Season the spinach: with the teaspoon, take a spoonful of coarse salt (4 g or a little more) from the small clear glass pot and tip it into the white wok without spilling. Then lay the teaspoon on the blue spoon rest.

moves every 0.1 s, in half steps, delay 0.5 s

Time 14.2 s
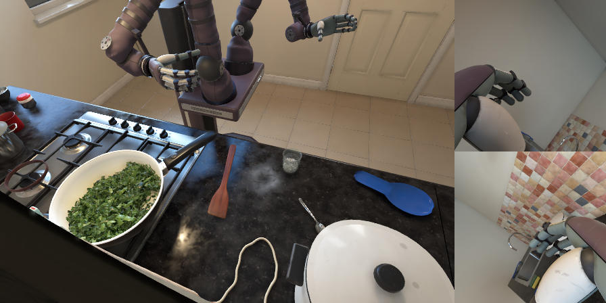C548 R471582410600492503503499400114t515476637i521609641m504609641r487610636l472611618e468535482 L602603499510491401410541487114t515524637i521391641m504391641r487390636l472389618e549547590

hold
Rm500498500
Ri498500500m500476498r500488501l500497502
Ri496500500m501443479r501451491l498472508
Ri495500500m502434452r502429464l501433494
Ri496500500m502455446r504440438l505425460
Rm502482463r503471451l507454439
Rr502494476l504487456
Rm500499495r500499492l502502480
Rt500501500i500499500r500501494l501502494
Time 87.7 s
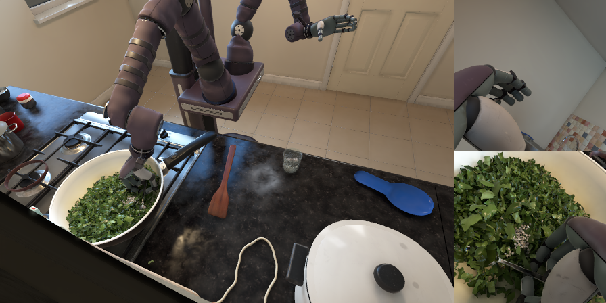C548 R426657350522596480402521497000t517534621i518544624m507537566r491536557l477535552e461547437 L602603498510491401410541487114t515524637i521391641m504391641r487390636l472389618e550547590

hold
hold
hold
hold
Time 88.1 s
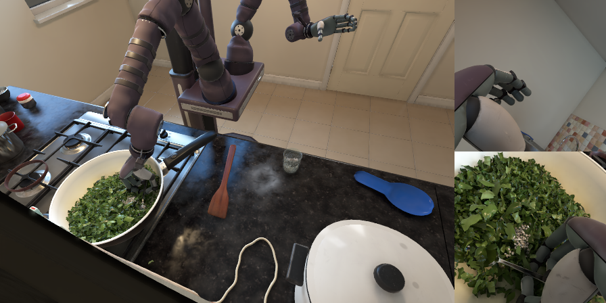C548 R426657350522596480402521497000t517534621i518544624m507537566r491536557l477535552e461547437 L602603498510491401410541487114t515524637i521391641m504391641r487390636l472389618e550547590

hold
hold
hold
hold
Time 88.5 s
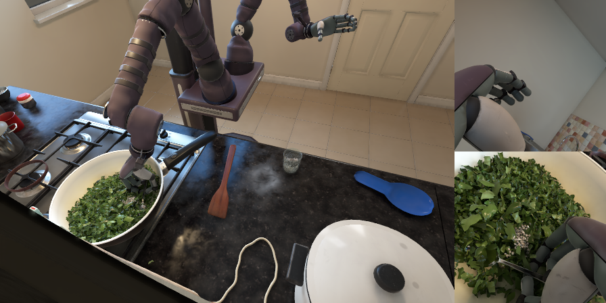C548 R426657350522596480402521497000t517534621i518544624m507537566r491536557l477535552e461547437 L602603498510491401410541487114t515524637i521391641m504391641r487390636l472389618e550547590

hold
hold
hold
hold
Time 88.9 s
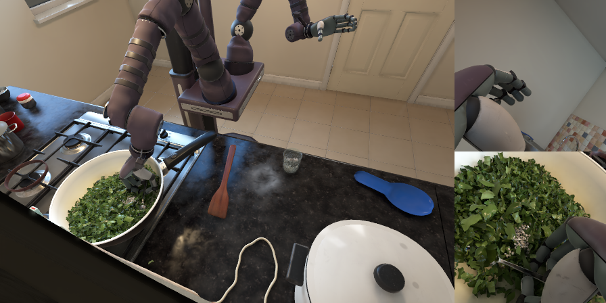C548 R426657350522596480402521497000t517534621i518544624m507537566r491536557l477535552e461547437 L602603498510491401410541487114t515524637i521391641m504391641r487390636l472389618e550547590

hold
hold
hold
hold
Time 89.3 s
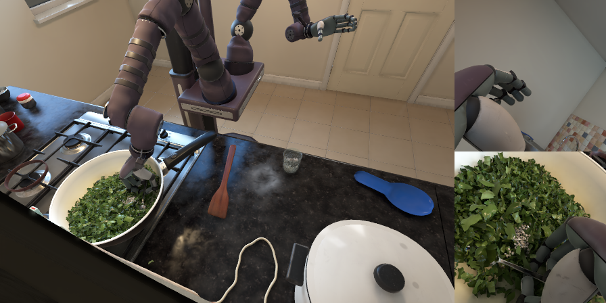C548 R426657350522596480402521497000t517534621i518544624m507537566r491536557l477535552e461547437 L602603498510491401410541487114t515524637i521391641m504391641r487390636l472389618e550547590

hold
hold
hold
R498496502t500504499i501496497m500500501r500499501l501500501
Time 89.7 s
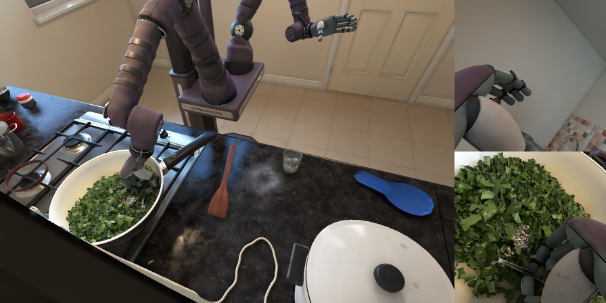C548 R426657350522596480402521497000t517534621i518544624m507537566r491536557l477535552e461547437 L602603498510491401410541487114t515524637i521391641m504391641r487390636l472389618e550547590

R496496502t500499499i500504498m500499502r500498506l501498505
Rt499493501i499512499m499498508r500496509l500499507
Rt499491502i498513499m499498512r500498507l500497509
R498496502t499493501m499499511r500499507l500498507
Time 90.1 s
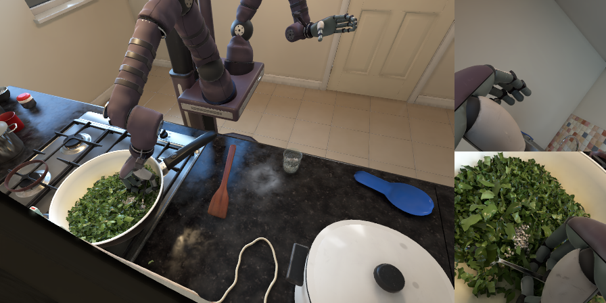C548 R426657350522596480402521497000t517534621i518544624m507537566r491536557l477535552e461547437 L602603498510491401410541487114t515524637i521391641m504391641r487390636l472389618e550547590

Rr500499505
Rt500499499i500501500r500499503
hold
hold
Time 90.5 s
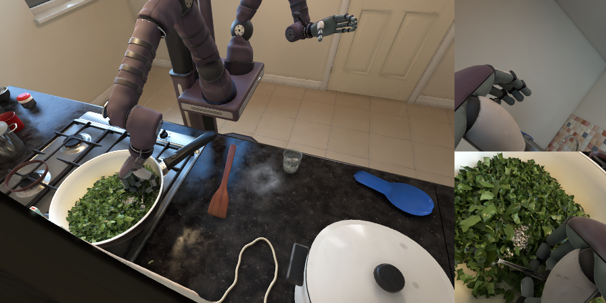C548 R426657350522596480402521497001t516529622i517554623m507535573r491533566l477533559e461547437 L602603498510491401410541487114t515524637i521391641m504391641r487390636l472389618e550547590

hold
hold
hold
hold
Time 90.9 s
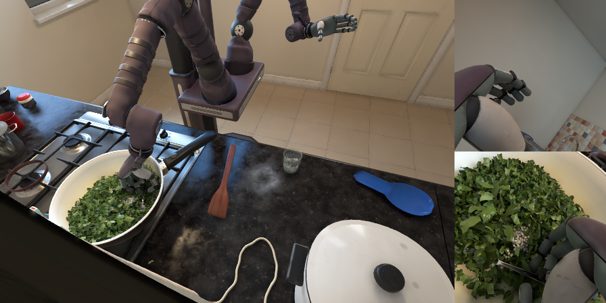C548 R426656350522596480402521497006t516526622i516559623m506535579r491532570l477532563e461547437 L602603498510491401410541487114t515524637i521391641m504391641r487390636l472389618e550547590

hold
hold
hold
hold
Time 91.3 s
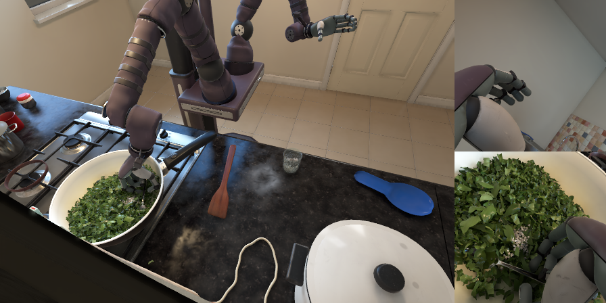C548 R426656350522596480402521497006t516525622i516559623m506535579r491532570l477532563e461547437 L602603498510491401410541487114t515524637i521391641m504391641r487390636l472389618e550547590

hold
hold
hold
hold
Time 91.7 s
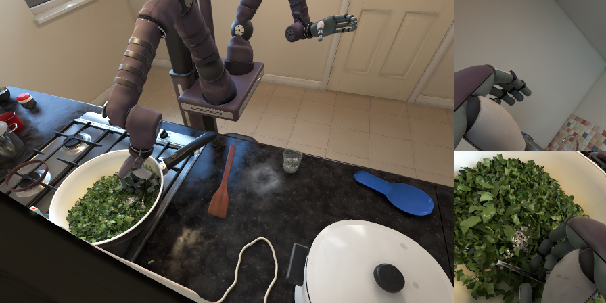C548 R426656350522596480402521497006t516525622i516559623m506535579r491532570l477532563e461547437 L602603498510491401410541487114t515524637i521391641m504391641r487390636l472389618e550547590

hold
hold
hold
hold
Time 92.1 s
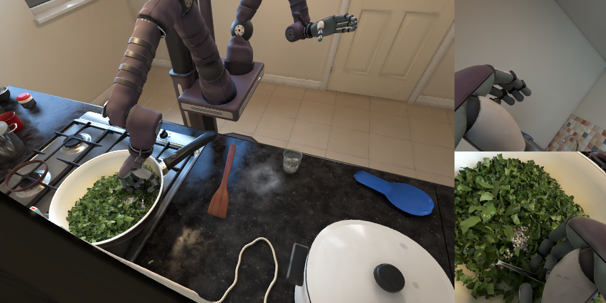C548 R426656350522596480402521497006t516525622i516559623m506535579r491532570l477532563e461547437 L602603498510491401410541487114t515524637i521391641m504391641r487390636l472389618e550547590

hold
hold
hold
hold
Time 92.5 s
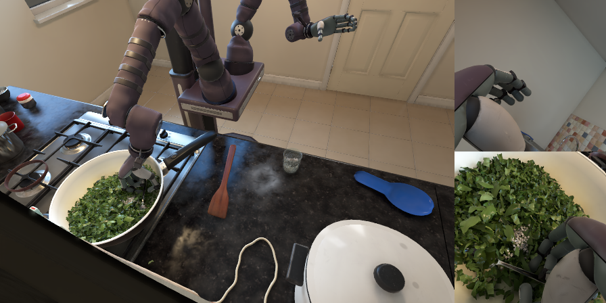C548 R426656350522596480402521497006t516525622i516559623m506535579r491532570l477532563e461547437 L602603498510491401410541487114t515524637i521391641m504391641r487390636l472389618e550547590

hold
hold
hold
hold
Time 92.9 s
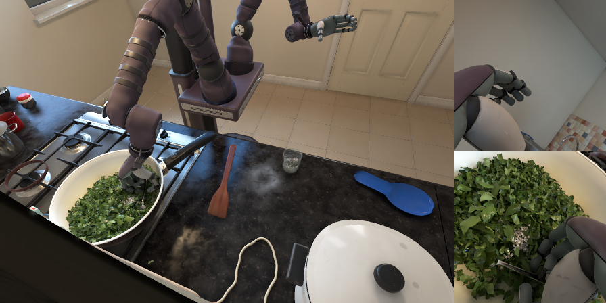C548 R426656350522596480402521497006t516525622i516559623m506535579r491532570l477532563e461547437 L602603498510491401410541487114t515524637i521391641m504391641r487390636l472389618e550547590

hold
hold
hold
hold
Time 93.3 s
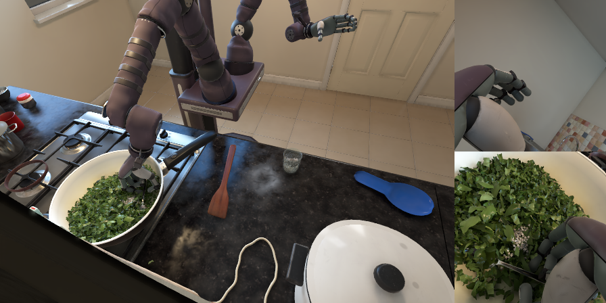C548 R426656350522596480402521497006t516525622i516559623m506535579r491532570l477532563e461547437 L602603498510491401410541487114t515524637i521391641m504391641r487390636l472389618e550547590

hold
hold
hold
hold
hold
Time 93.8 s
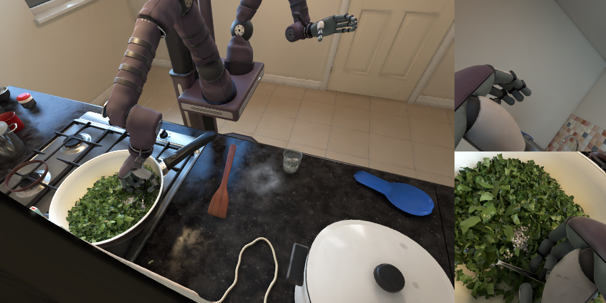C548 R426656350522596480402521497006t516525622i516559623m506535579r491532570l477532563e461547437 L602603498510491401410541487114t515524637i521391641m504391641r487390636l472389618e550547590

hold
hold
hold
hold
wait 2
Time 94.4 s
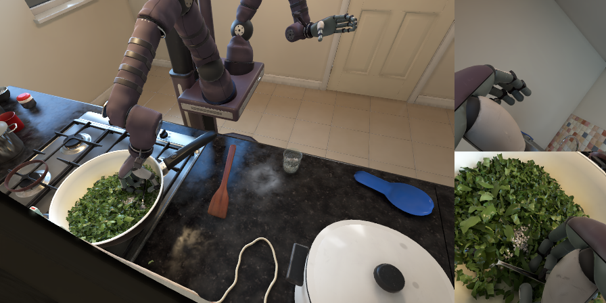C548 R426656350522596480402521497006t516525622i516559623m506535579r491532570l477532563e461547437 L602603498510491401410541487114t515524637i521391641m504391641r487390636l472389618e550547590

hold
hold
hold
hold
hold
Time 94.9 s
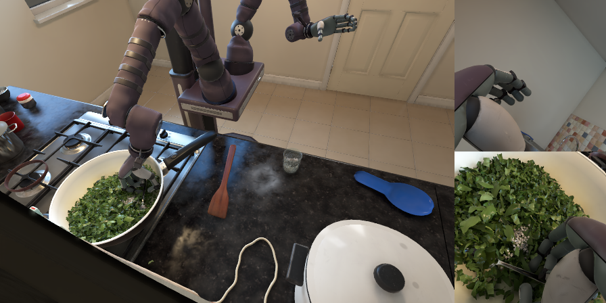C548 R426656350522596480402521497006t516525622i516559623m506535579r491532570l477532563e461547437 L602603498510491401410541487114t515524637i521391641m504391641r487390636l472389618e550547590

R500496504502500506500
R500494504504498512500
R500492504507496522500
R498490504509494530500
R498490504511492534500
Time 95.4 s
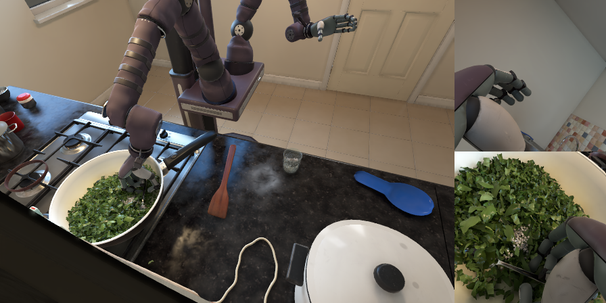C548 R426656350522596480402521497006t516525622i516559623m506535579r491532570l477532563e461547437 L602603498510491401410541487114t515524637i521391641m504391641r487390636l472389618e550547590

R498490504513494536500
R498492502511494530500
R498494500507496522500
R498496502504498514500
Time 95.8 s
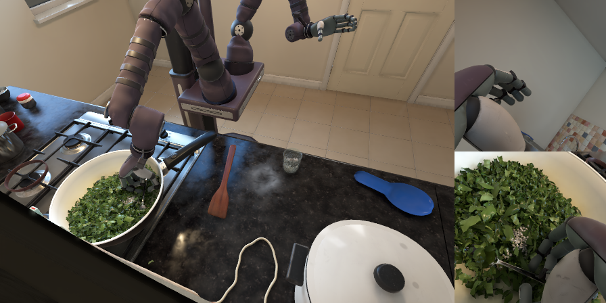C548 R426656351515597483401514496006t516525622i516559623m506535579r491532570l477532563e462547437 L602603498510491401410541487114t515524637i521391641m504391641r487390636l472389618e550547590

hold
hold
hold
hold
